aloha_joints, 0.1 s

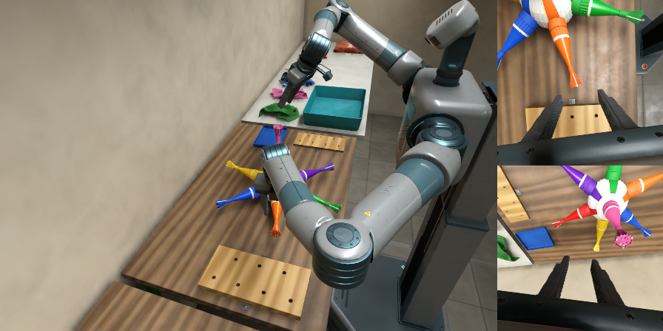R joints 120 22 -95 118 -88 94 -66, 556 -75 415, 44 -17 -88, 34 94 -1, 44. L joints 87 67 -89 126 -88 80 -27, 477 306 198, 1 -18 -98, -100 -8 0, 71. Torso joints 753. Base. Camera 285 1012 930, 31 -75 -59, -94 -34 -5
[1.518, 1.169, -1.549, 2.197, -1.527, 1.401, -0.466, 0.56, 2.099, 0.388, -1.666, 2.063, -1.540, 1.646, -1.160, 0.34, 0.753, 0.000, 0.000, 0.000]

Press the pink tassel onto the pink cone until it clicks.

[1.519, 1.170, -1.549, 2.197, -1.526, 1.403, -0.468, 0.56, 2.113, 0.564, -1.686, 2.142, -1.558, 1.643, -1.259, 0.34, 0.753, 0.000, 0.000, 0.000]
